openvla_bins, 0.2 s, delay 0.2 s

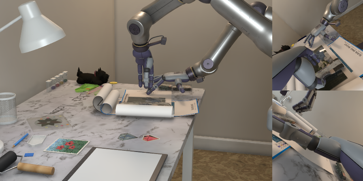R 113 32 1994, -44 86 27, -90 -44 -4, 98, tips 134 1 35, 28 116 137, 6 116 139, -21 151 116. L 45 -23 1762, 2 100 2, -11 2 -99, 56, tips 17 -15 137, 26 -88 138, 6 -87 138, -15 -88 134. Camera 1284, 0 -96 -26

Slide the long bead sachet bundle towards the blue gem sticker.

128 128 128 128 128 128 227 128 128 128 128 128 128 128 129 127 128 128 128 128 128 128 128 128 128 203 133 139 125 128 129 129 128 128 128 127 124 128
